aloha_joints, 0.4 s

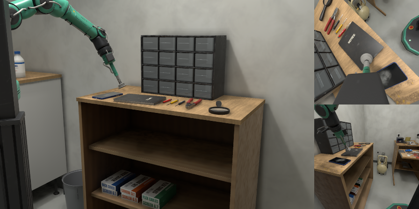R joints 53 37 18 65 -33 56 140, 302 -528 917, -29 -37 -88, -15 93 -34, 40. Torso joints 658. Camera -1163 -307 1170, 94 -25 -22, -26 -97 0
[0.924, 0.638, 0.322, 1.142, -0.582, 0.985, 2.435, 1.00, 0.658]

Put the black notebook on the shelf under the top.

[0.949, 0.721, 0.169, 1.204, -0.515, 0.976, 2.375, 1.00, 0.658]
